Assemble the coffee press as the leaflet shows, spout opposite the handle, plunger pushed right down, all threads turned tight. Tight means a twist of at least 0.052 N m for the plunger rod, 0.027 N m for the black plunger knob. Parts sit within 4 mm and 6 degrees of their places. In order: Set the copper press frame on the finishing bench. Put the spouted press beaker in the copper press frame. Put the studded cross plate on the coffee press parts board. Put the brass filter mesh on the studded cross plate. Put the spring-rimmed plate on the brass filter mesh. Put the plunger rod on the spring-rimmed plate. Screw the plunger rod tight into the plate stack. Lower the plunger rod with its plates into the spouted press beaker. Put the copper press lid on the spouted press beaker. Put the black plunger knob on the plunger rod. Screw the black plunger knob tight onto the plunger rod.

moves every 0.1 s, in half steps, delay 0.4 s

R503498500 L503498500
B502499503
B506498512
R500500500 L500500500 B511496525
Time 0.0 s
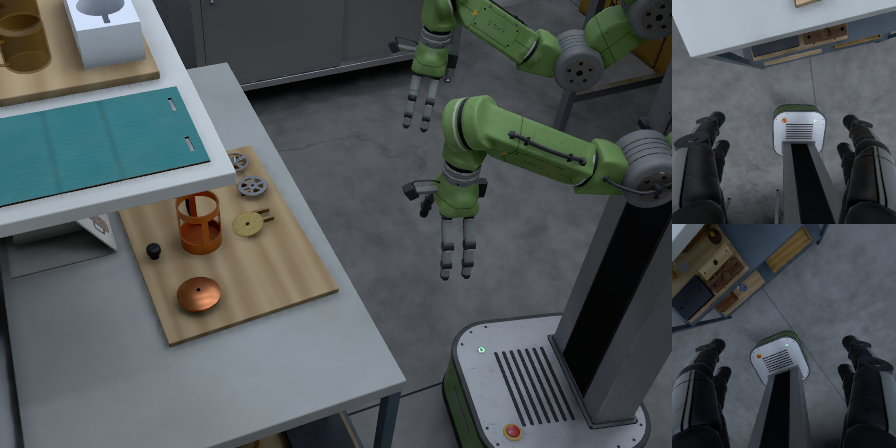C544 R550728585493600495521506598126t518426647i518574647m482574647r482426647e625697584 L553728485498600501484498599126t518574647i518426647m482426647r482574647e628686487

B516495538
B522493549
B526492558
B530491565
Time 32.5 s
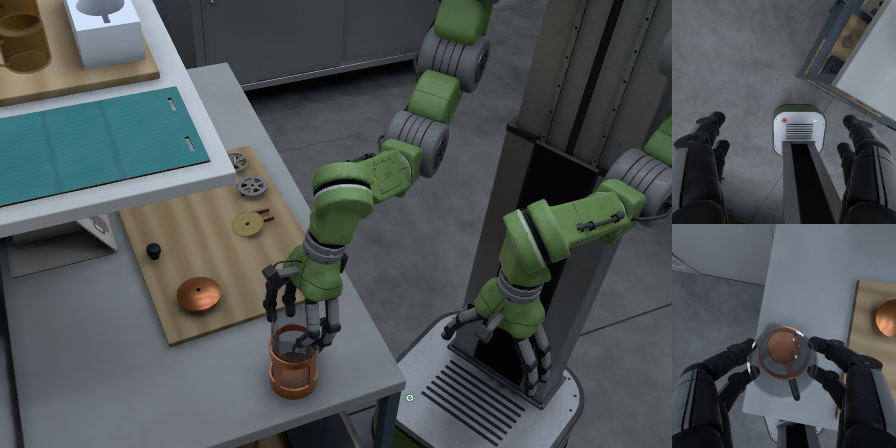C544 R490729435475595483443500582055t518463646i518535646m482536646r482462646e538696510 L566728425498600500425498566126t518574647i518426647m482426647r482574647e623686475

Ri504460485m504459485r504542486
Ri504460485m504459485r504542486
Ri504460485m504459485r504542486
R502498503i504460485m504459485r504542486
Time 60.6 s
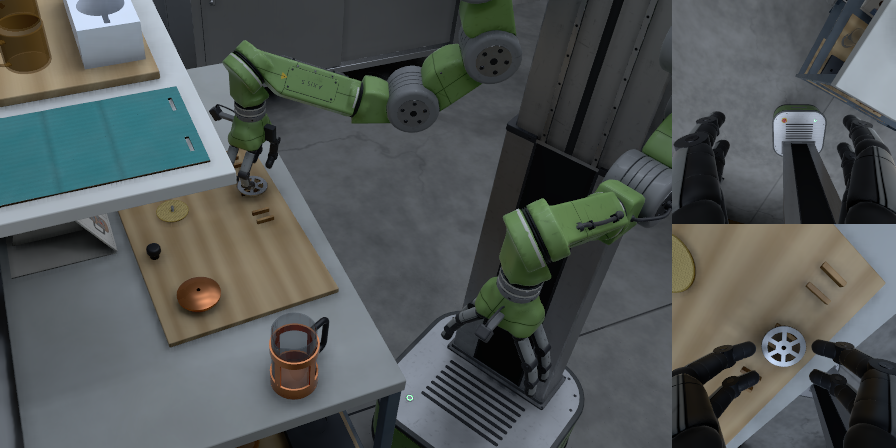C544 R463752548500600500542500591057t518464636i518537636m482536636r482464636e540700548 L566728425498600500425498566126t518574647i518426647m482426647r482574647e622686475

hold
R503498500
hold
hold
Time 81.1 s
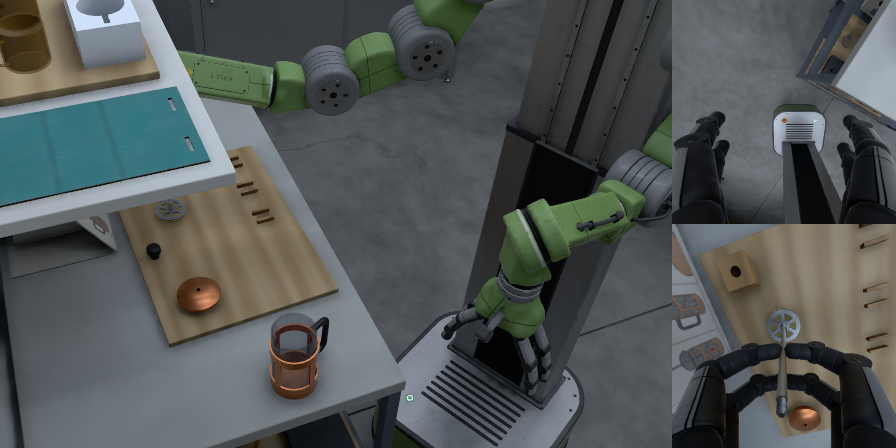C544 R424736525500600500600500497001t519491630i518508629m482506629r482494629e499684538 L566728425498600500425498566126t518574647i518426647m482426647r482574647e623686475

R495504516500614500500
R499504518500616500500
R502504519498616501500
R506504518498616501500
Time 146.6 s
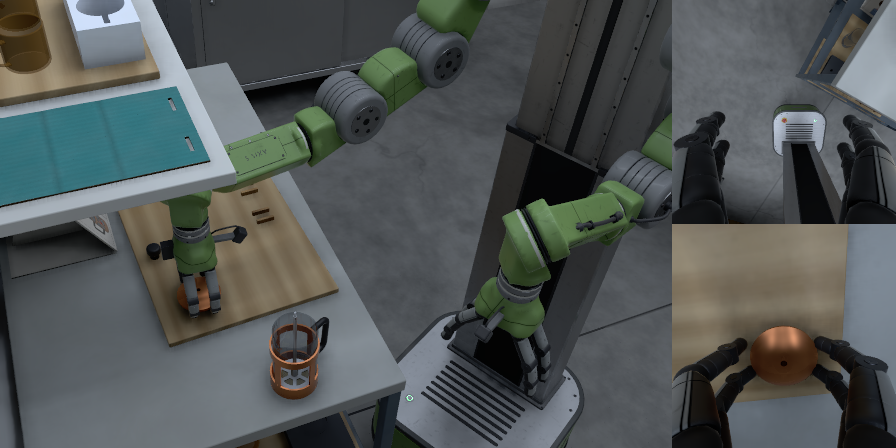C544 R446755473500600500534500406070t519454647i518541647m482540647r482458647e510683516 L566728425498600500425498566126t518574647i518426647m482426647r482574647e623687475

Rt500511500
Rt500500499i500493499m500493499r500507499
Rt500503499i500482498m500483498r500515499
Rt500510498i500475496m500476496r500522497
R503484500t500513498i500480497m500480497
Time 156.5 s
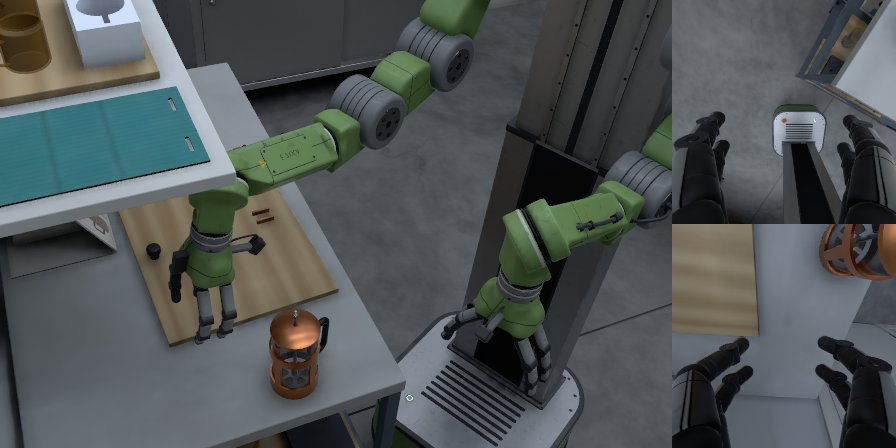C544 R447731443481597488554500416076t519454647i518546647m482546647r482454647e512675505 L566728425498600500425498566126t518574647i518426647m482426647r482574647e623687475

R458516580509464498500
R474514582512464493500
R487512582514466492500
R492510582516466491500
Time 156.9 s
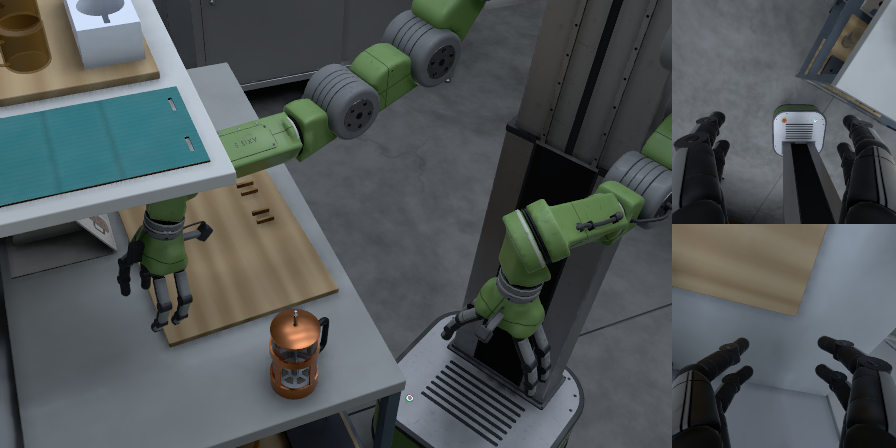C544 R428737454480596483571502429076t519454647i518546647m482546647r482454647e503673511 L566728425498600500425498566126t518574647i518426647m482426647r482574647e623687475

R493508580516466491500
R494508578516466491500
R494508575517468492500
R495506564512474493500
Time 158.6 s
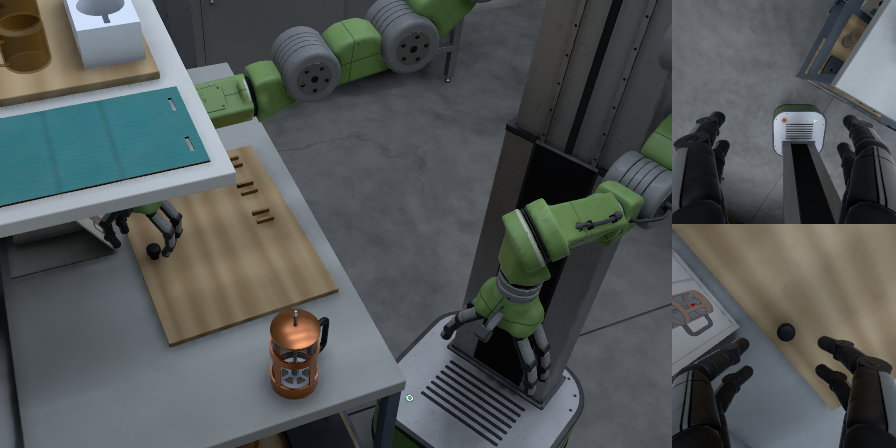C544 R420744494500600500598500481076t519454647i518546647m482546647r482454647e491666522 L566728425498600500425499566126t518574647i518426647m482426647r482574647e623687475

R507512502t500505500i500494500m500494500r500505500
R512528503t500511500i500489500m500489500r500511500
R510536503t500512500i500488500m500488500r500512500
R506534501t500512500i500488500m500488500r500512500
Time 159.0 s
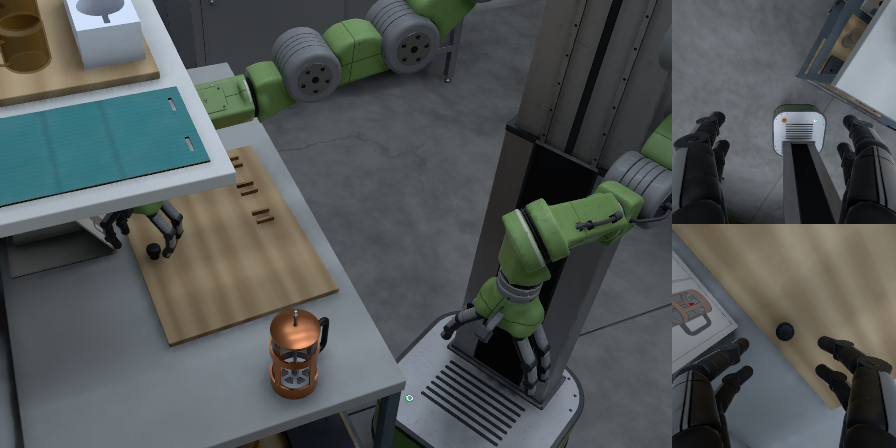C544 R420744494500600500598500481076t519454647i518546647m482546647r482454647e491666522 L566728425498600500425498566126t518574647i518426647m482426647r482574647e623687475

R503526500t500501500i500498500m500498500r500502500
R506520501t500506498i500490498m500490498r500510498
R504508502t500505500i500496500m500496500r500505500
Rt500504499i500495499m500495499r500506499
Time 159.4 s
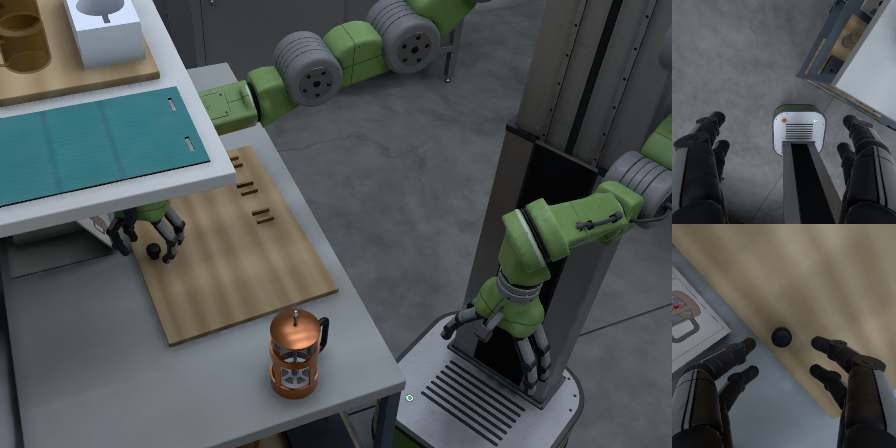C544 R421750494500600500598500481054t519465647i518535647m482535647r482464647e491668521 L566728425498600500425498566126t518574647i518426647m482426647r482574647e623687475

R503496500t500509498i500488497m500488497r500512497
Rt500501500i500499500m500499500r500502500
Rt500505500i500493499m500493499r500507499
Rt500500502i500500502m500500502r500500502
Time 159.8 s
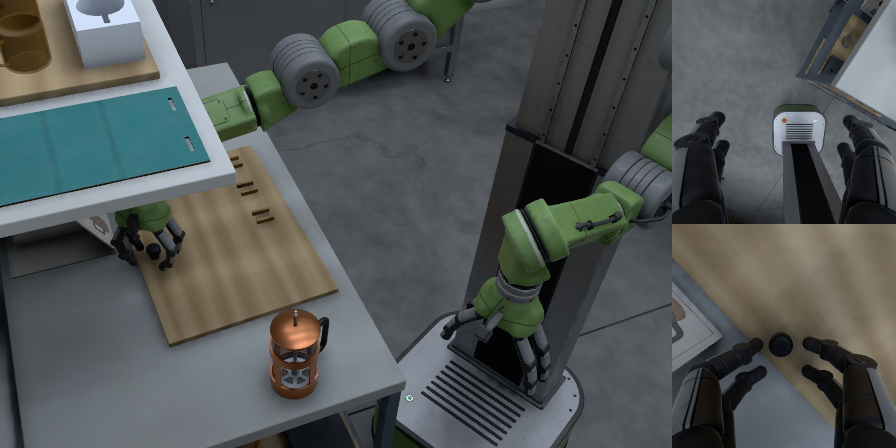C544 R421754494500600500598500481039t519472646i518528646m482527646r482472646e490669521 L566728425498600500425499566126t518574647i518426647m482426647r482574647e623687475

Rt500507501i500494501m500494501r500506501
Rt500509500i500498501m500498501r500502501
Rt500502500i500496500m500496500r500504500
Rt500498500i500501500m500496501r500504500
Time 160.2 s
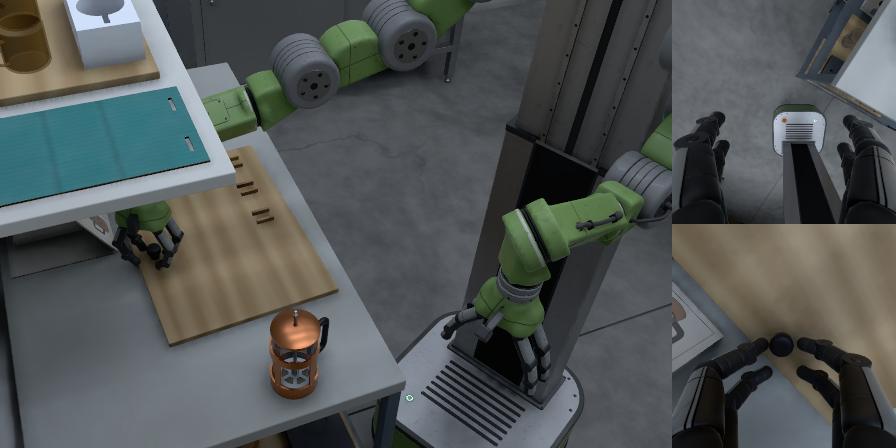C544 R421754494500600500598500481028t519477646i518521645m482521645r482480645e490669521 L566728425498600500425499566126t518574647i518426647m482426647r482574647e623687475

Rt500504499i500496499m500498500r500503499
Rt500517494i500481493m500484493r500517493
Rt500526488i500468484m500471484r500529484
Rt500528485i500461478m500470481r500530481
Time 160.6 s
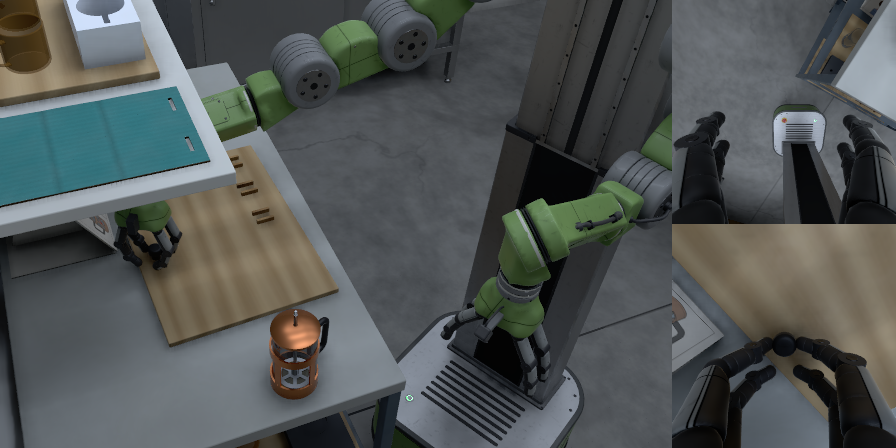C544 R421754494500600500598500481025t519479647i518520647m482516646r482484646e490669521 L566728425498600500425499566126t518574647i518426647m482426647r482574647e623687475

R503492500t500524488i500464481m500479488r500521488
R504470499i500465482m500480489r500520489
R511448494500496503500t499523490i500465483m500481490r500519490
R534442479499486508500t499522490i500466484r500518490e552540503
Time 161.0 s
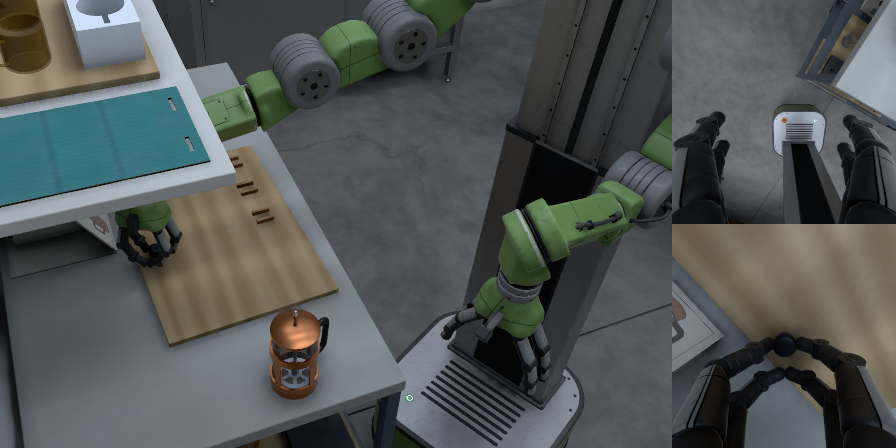C544 R421754494500600500598500481020t519484646i518520646m482506642r482495642e490669521 L566728425498600500425499566126t518574647i518426647m482426647r482574647e623687475

R558446461495476514500i500467484m500482490e576562505
R573452450492470516500t500521491i500468485m500483491r500516491
R573456447493468518500i500469486m500484492
R572460446493466518500t501520491i500470486m500485492r500515492
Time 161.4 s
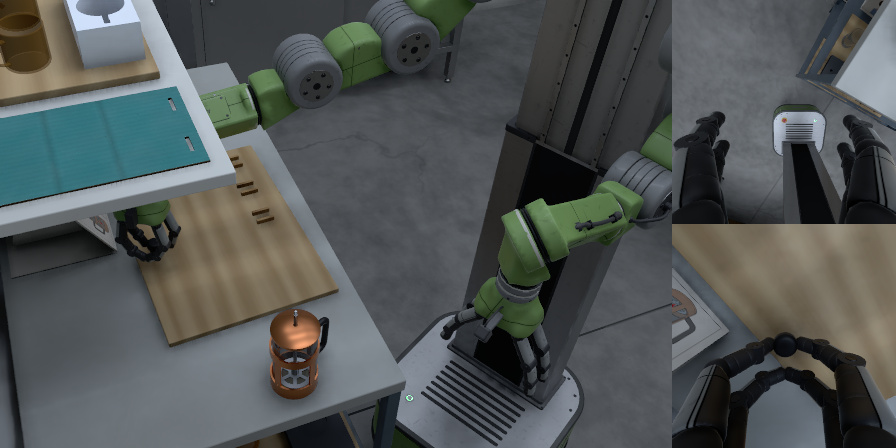C544 R422747493498600500599502484020t518484646i518520646m482506642r482496642e497673522 L565728425498600500425499566126t518574647i518426647m482426647r482574647e623687475

R572460446493466518500i500471487r500514493
R573460445492466516500t500519492m500486493
R575460443494466515500i500472488r500513493
R577460442497464512500m500487493
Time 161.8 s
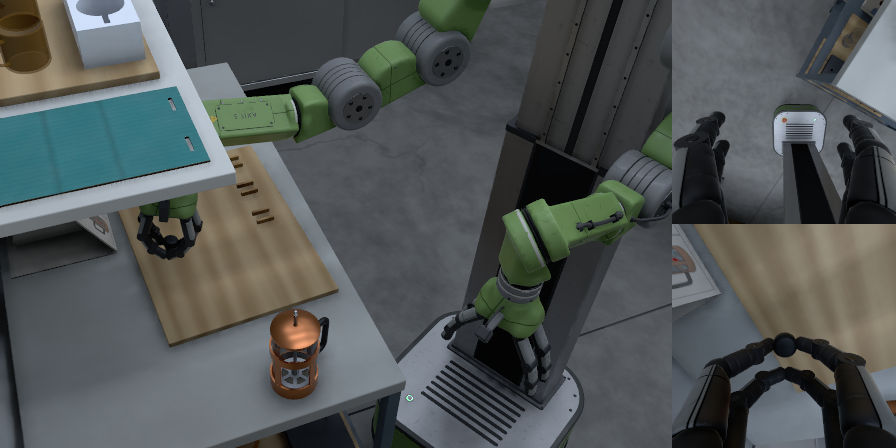C544 R436737482486599493599515505020t518483646i518520646m482506642r482495642e514683523 L566728425498600500425499566126t518574647i518426647m482426647r482574647e623687475

R577460439499464508500
R577460436501462504500t500518493i500473489m500487494r500512494
R577462436506462501500m500488494
R577464439510464497500
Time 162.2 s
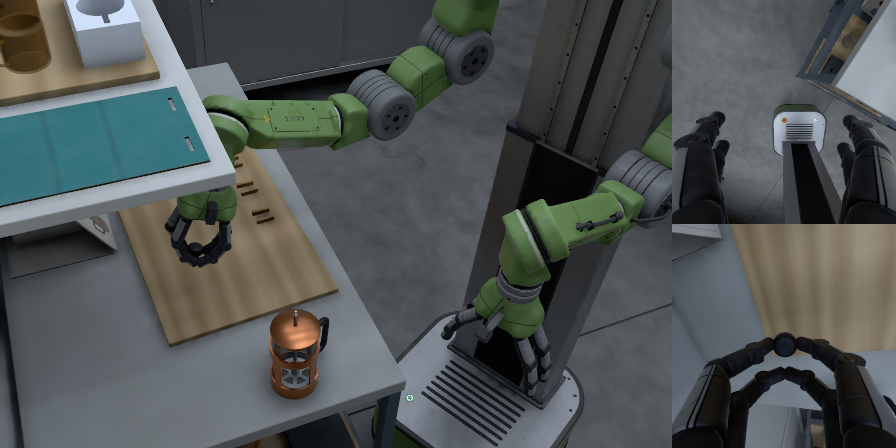C544 R453727468476595483591529531020t518483646i518520646m482506642r482495642e527687524 L566728425498600500425499566126t518574647i518426647m482426647r482574647e623687475

R574468439512464493500i499474489m500489494r500511494
R569470443516466491500t500517493i499475490m500490495r500510495
R568470444517466490500t500516493i499476490r500509495
R566470445517468490500i499477491m500491496r500509496
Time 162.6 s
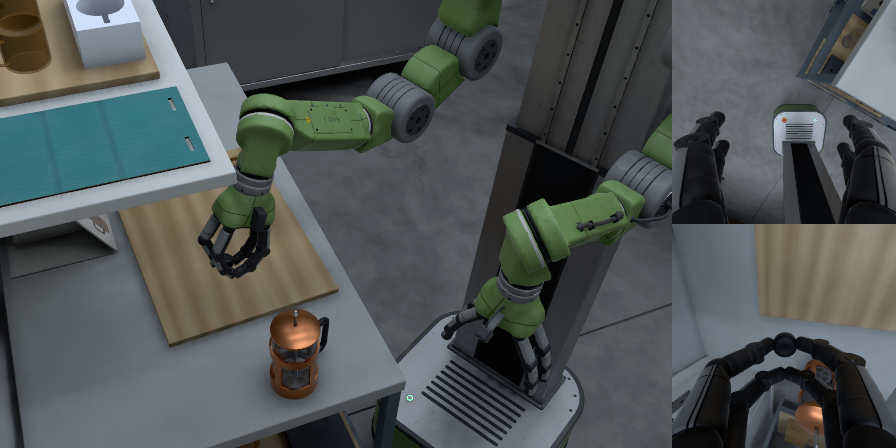C544 R467720456478596480580529553020t518483647i518520647m482506643r482495642e532684520 L566728425498600500425499566126t518574647i518426647m482426647r482574647e623687475

R566472445517468490500t500515494i499477491
R566472448517470490500
R561474451514472489500
R545478463511478492500
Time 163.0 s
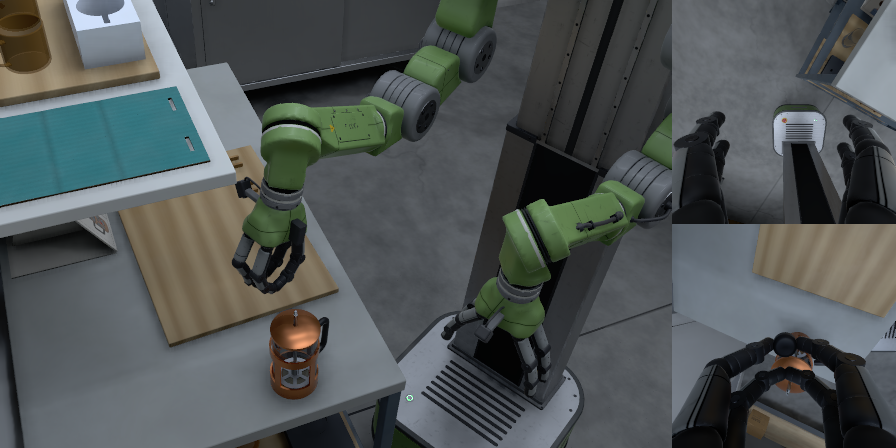C544 R482714444489599487565517574020t518483647i518520647m482506643r482495642e532675510 L566728425498600500425499566126t518574647i518426647m482426647r482574647e623687475

R530486477508484494500i499477491r500508496
R517492490503492498500i499478491m500492496
Ri499478491
R502498503i499478491
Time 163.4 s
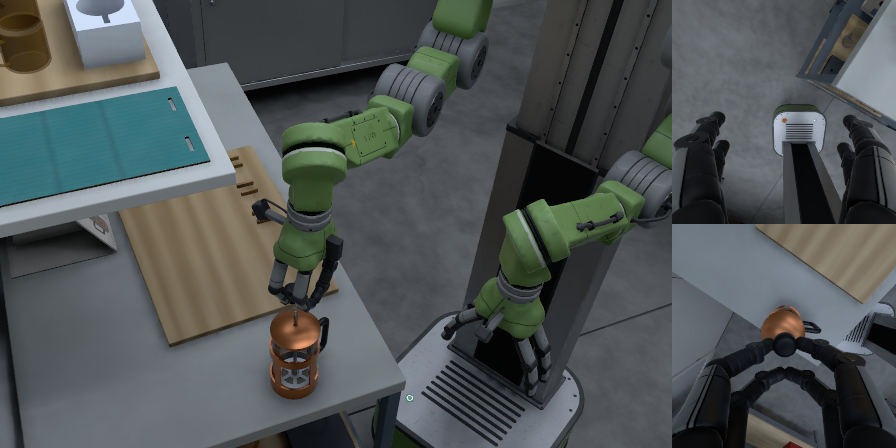C544 R495709432498600498548503588021t518483647i518520647m482506643r482495643e532665499 L566728425498600500425498566126t518574647i518426647m482426647r482574647e623687475

Ri499478491
Ri498478491e499484498
Ri498478491
Ri498478491
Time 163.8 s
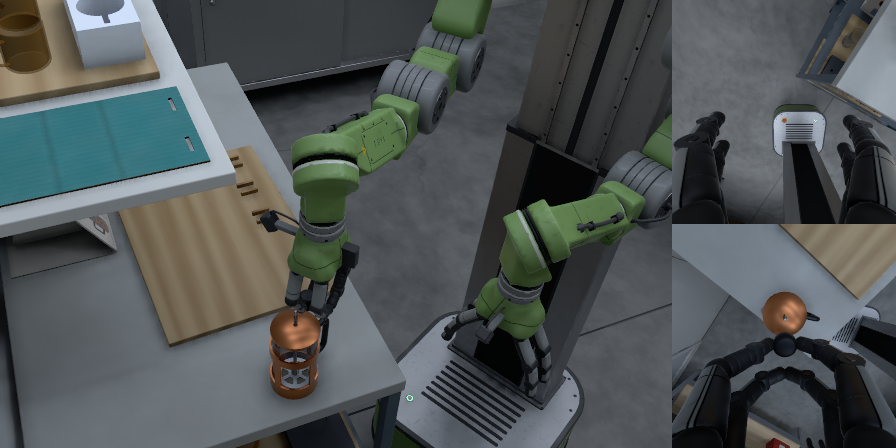C544 R498707430500600500544500590021t518483647i518520647m482506643r482495643e532663497 L566728425498600500425498566126t518574647i518426647m482426647r482574647e623687475

Ri498478491
Ri498478491
Ri498478491
Ri498478491
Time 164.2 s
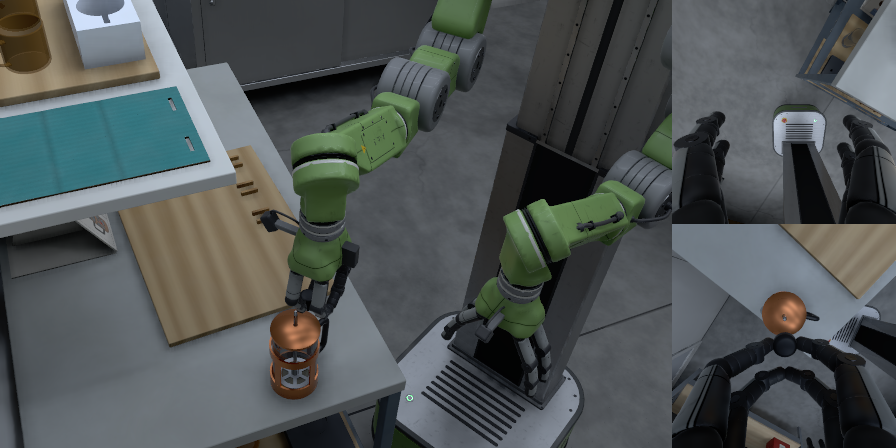C544 R498707430500600500544500590021t518483647i518520647m482506643r482495643e532662497 L566728425498600500425498566126t518574647i518426647m482426647r482574647e623687475

Ri498478491
R500500503i498478491
R492506506i498478491
R482514513i498478491
R481518514i498478491
R481518512t501515494i498478491
R489516508i498478491
R498512504i498478491
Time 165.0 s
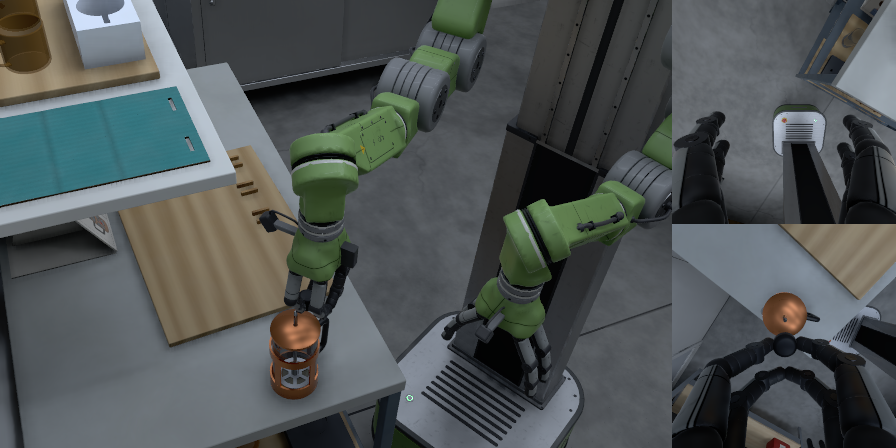C544 R496709431500600500544500590021t518483647i518520647m482506643r482495643e532663498 L566728425498600500425498566126t518574647i518426647m482426647r482574647e623687475

R501508502t500515494i498478491
R501506502i498478491
R501504502i498478491
Ri498478491
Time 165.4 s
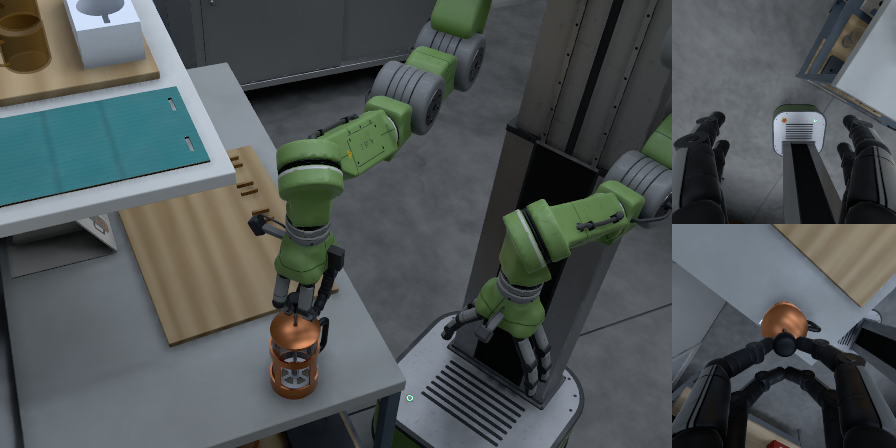C544 R494712433500600500544500590021t519483647i518520647m482506643r482495643e531665499 L566728425498600500425498566126t518574647i518426647m482426647r482574647e623687475

Ri498478491
Ri498478491
Ri498478491
Ri498478491
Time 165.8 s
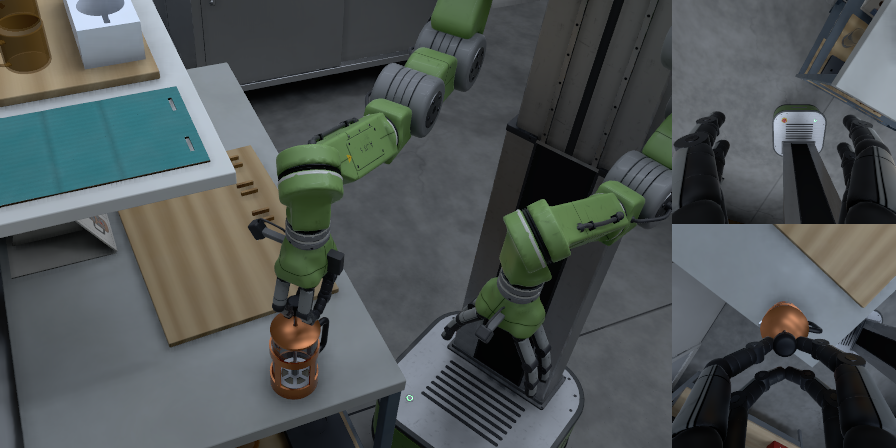C544 R494714432500600500544500590021t519483647i518520647m482506643r482495643e531666499 L566728425498600500425498566126t518574647i518426647m482426647r482574647e623687475

R501498504i498478491
R499498506i498478491
Ri498478491
Ri498478491
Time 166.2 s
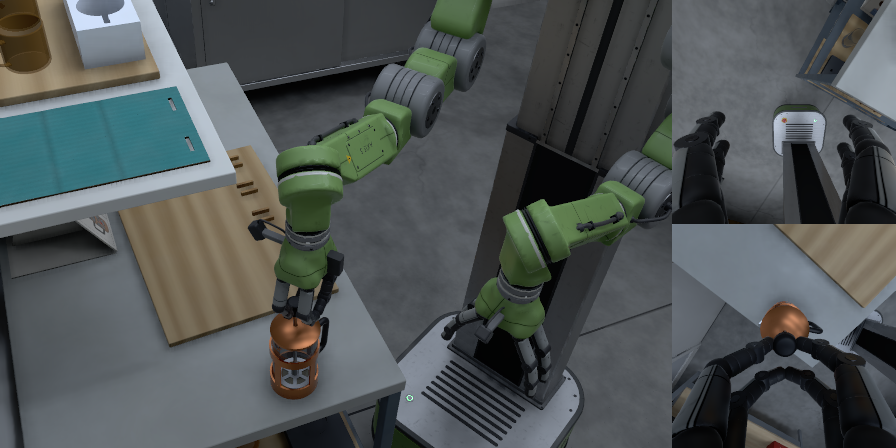C544 R494714432500600500544500590021t519483647i518520647m482506643r482495643e531666499 L566728425498600500425498566126t518574647i518426647m482426647r482574647e623687475

Ri498478491
Ri498478491
Ri498478491
R501502502i498478491 Lt500495500i500505500m500505500r500495500
R500508503i498478491 Lt500489500i500511500m500511500r500489500
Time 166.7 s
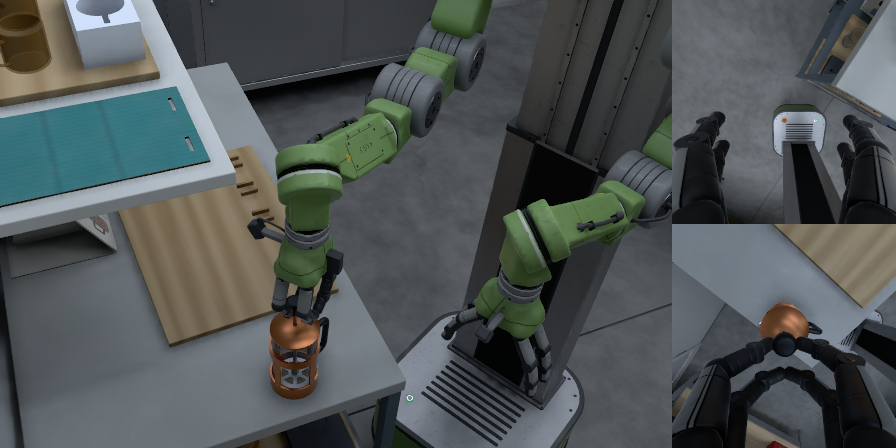C544 R493714433500600500544500590021t519483647i518520647m482506643r482495643e531666499 L566728425498600500425498566126t518574647i518426647m482426647r482574647e623687475

R497510502500510500500i498478491 Lt500489500i500512500m500512500r500488500
R494506499500532500500i498478491 Lt500491500i500511500m500511500r500489500
R495506496500560500500i498478491e493504490 Lt500494500i500511500m500511500r500489500
R491506494499590498500i498477491m500491496 Lt500495500i500509500m500509500r500491500
R486506495499608498500i498477491r500509496 Lt500494500i500504500m500504500r500496500
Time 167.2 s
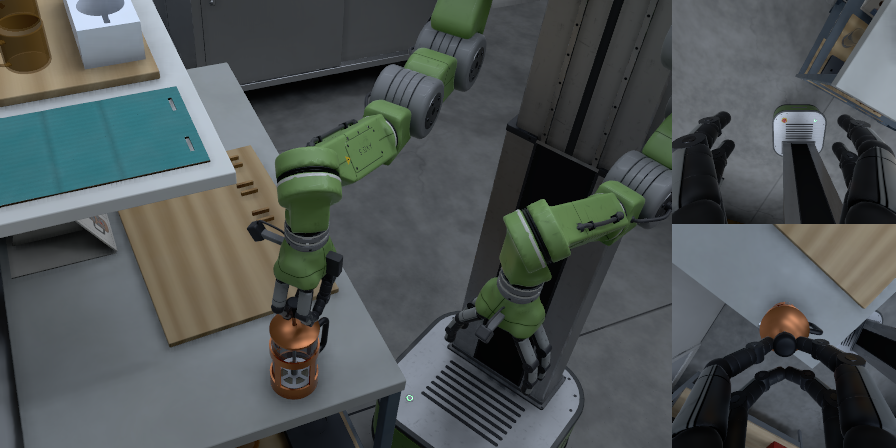C544 R493715433500600500546500589020t519483647i518520646m482506643r482495643e531667499 L566728425498600500425498566111t518564647i518437647m482437647r482563647e623687475

R483506498500616500500i498477491 Lt500495500i500500499m500500499r500500499
R483506500500616500500i498477492 Lt500497501i500511500m500511500r500489500
R482506506499616498500i498477492 Lt500502500i500501500m500501500r500499500
R483506510499616498500i498477492 Lt500498499i500499500m500499500r500501500
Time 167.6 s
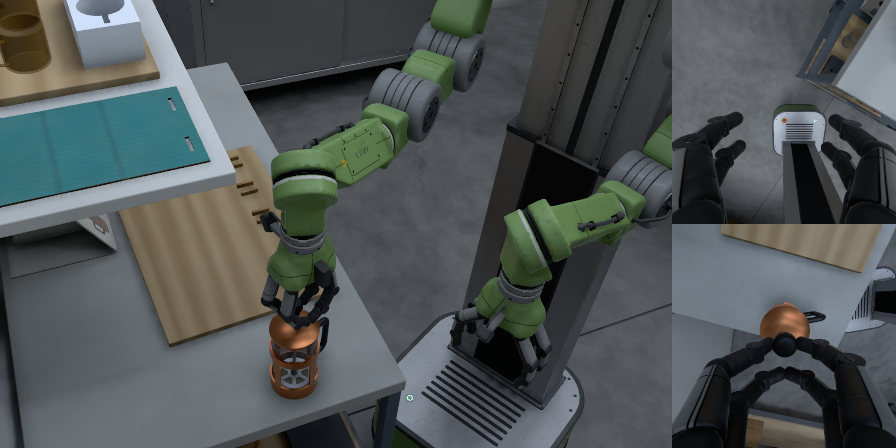C544 R491715431500600500588500547020t519483647i518520646m482506643r482495643e529668497 L566728425498600500425498566093t518556647i518447647m482447647r482553647e623687475

R484506512500616500500i498477491 Li500497500m500497500r500503500
R486506515500616500500i498477491r500508496 Li500499500m500499500r500501500
R489506518500616500500i498478491
R493506520500616500500i498478491m500492496
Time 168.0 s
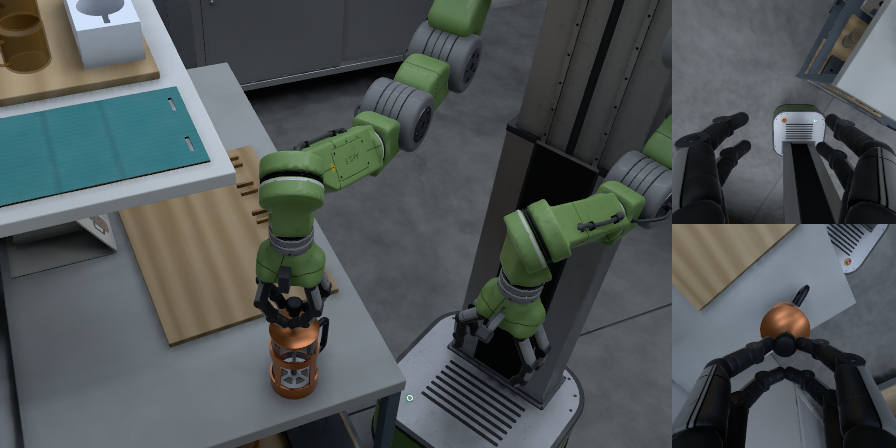C544 R488715431500600500594500465021t519483647i518520647m482506643r482495643e526671495 L566728425498600500425498566088t518554647i518450647m482450647r482550647e623687475

R497506520500616500500i498478492
R501504522501616502500i498477492m500491496
R504504522501616502500i498477492r500509496
R507506520500616500500i498477491
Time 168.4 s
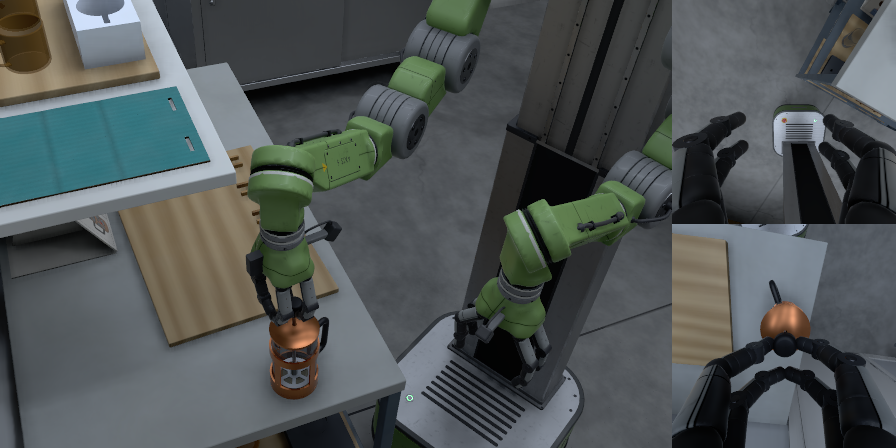C544 R485715434500600500535500406020t519483647i518520646m482506643r482495643e525675496 L566728425498600500425498566086t518551646i518449647m482449647r482551647e623687475

R510506517500616500500i498477491
R515506516500616500500i498477491
R517506512500616500500i498477491
R516504508502606499500i498477492r500508496
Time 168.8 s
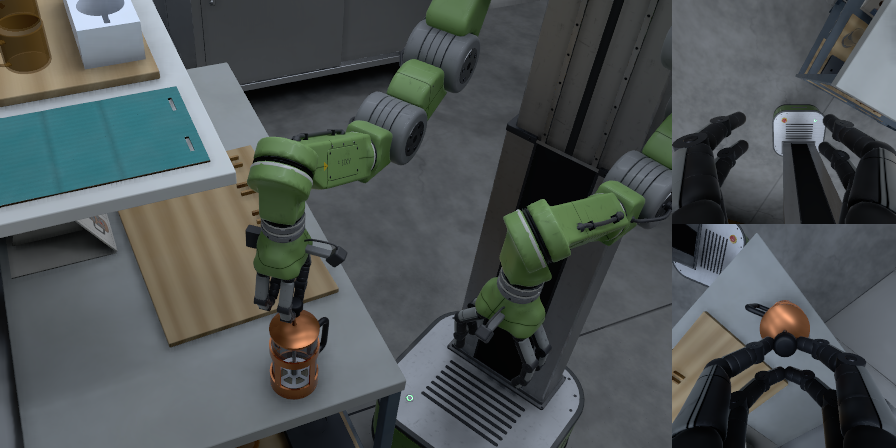C544 R486715437500600500453500412021t519483647i518520646m482506643r482495643e525680498 L566728425498600500425498566086t518551646i518449647m482449647r482551647e623687475

R512504506502584499500i498478492
R508504504502556499500i498478492
R505506504500526500500i498478491
Ri498478491e504492502
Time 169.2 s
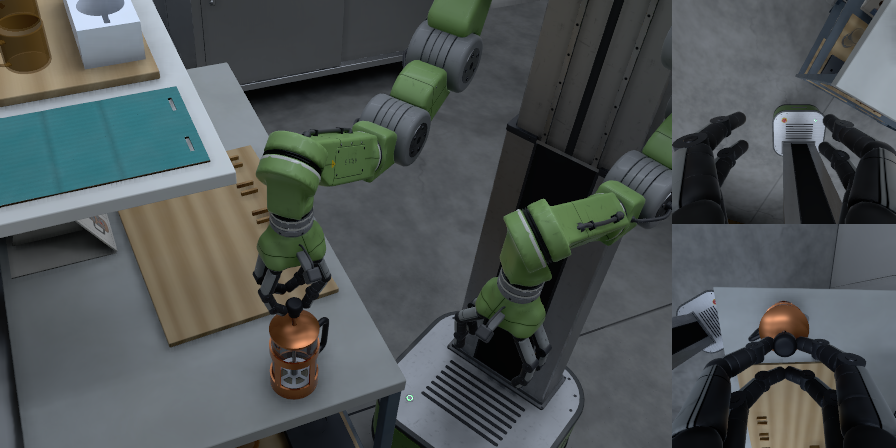C544 R489715439500600499403500475021t519483647i518520646m482506643r482495643e527681500 L566728425498600500425498566086t518551646i518449647m482449647r482551647e623687475

R502504503503502500500i498478492
Ri498478492
Ri498477492
R501500502500500500500i498477492
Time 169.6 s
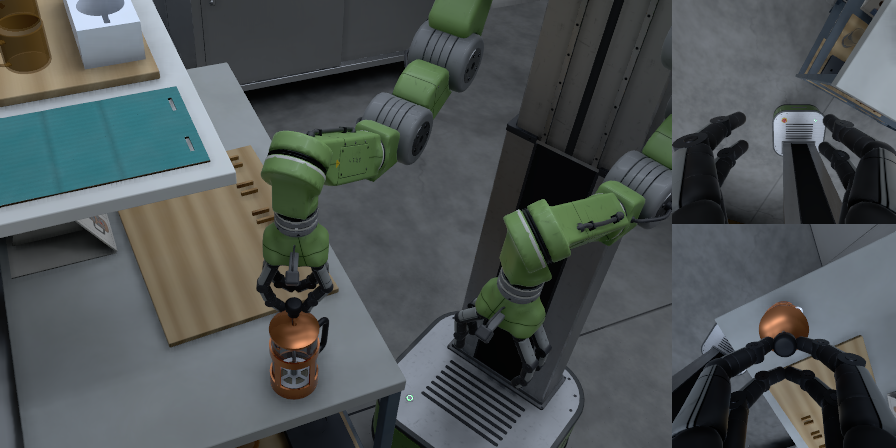C544 R490715439500600499400500499020t519483647i518520646m482506643r482495643e528681501 L566728425498600500425498566086t518551646i518449647m482449647r482551647e623687475

Ri498477492
R500500503i498477491
Ri498477491
R501498502i498477491
Ri498477491
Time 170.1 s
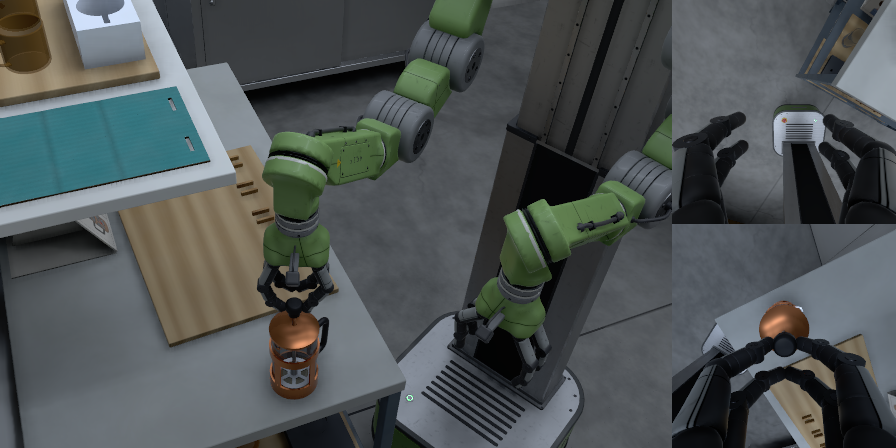C544 R490715439500600500400500500021t519483647i518520647m482506643r482495643e528680501 L566728425498600500425498566086t518551646i518449647m482449647r482551647e623687475

Ri498477491
Rm500492496
Rt500512496i500483494m500494497r500506497
Rt500504499i500494498m500499499r500501499
Rt500499500i500501500m500502500r500498500
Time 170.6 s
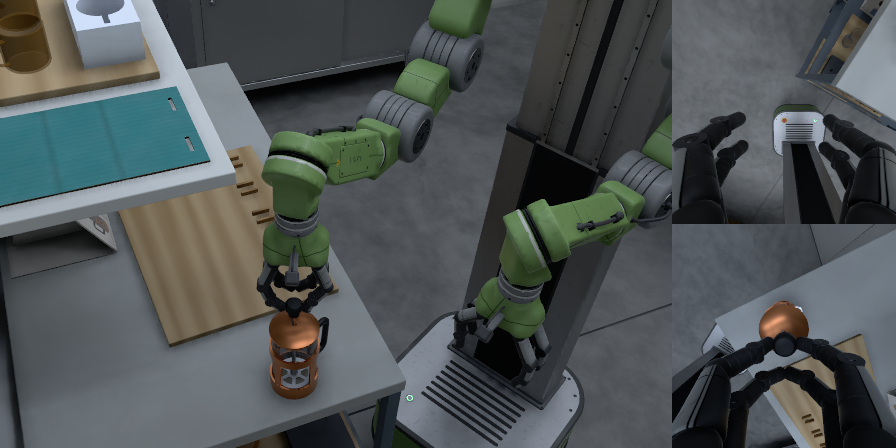C544 R490715439500600500400500500021t519483647i518520647m482506643r482495643e528680500 L566728425498600500425498566086t518551646i518449647m482449647r482551647e623687475

Ri500501500m500502500r500497500
Rt500498499i500501500m500503500r500497500
Ri500502499m500503500r500497500
Rt500495500i500505500m500508501r500492501
Rt500495500i500505500m500511503r500488503
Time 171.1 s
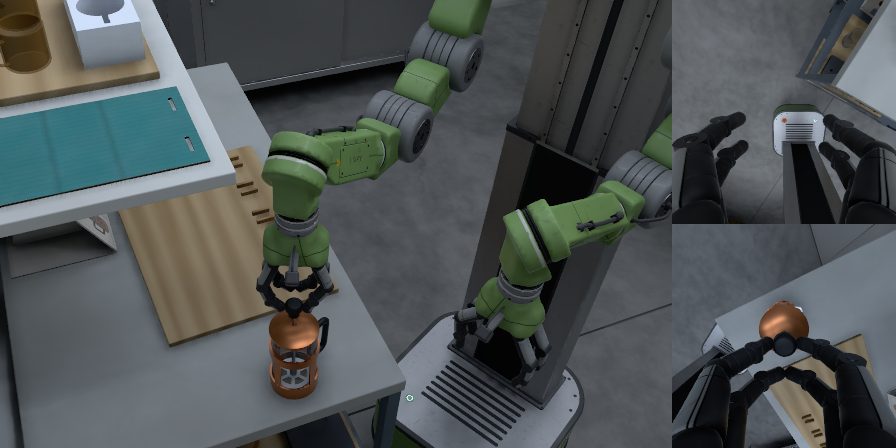C544 R490715439500600500400500500025t519481647i518522647m482509643r482492643e528680500 L566728425498600500425498566086t518551646i518449647m482449647r482551647e623687475

R502498503t500497500i500502500m500510503r500488503
Ri500499500m500507502
R501498502500496500500i500498500m500504501r500496501 L500498503500498500500
R495498504500476500500r500498501 L490498507498486501500
R491498504500450500500 L477500512495472504500
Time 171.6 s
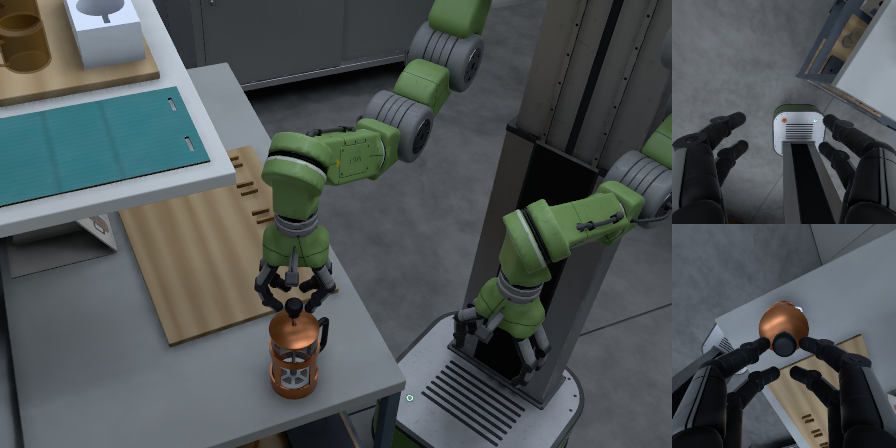C544 R490715439500600500400500500034t519476647i518526647m482518645r482483645e528680500 L566728425498600500425498566086t518551646i518449647m482449647r482551647e623687475

R486498501500422500500m500501500r500499500 L466500515492460503500
R485498496500398500500e492474496 L460498517492454503500
R487498492500388500500 L459498519492450503500
R490498490500386500500 L457498520494450505500
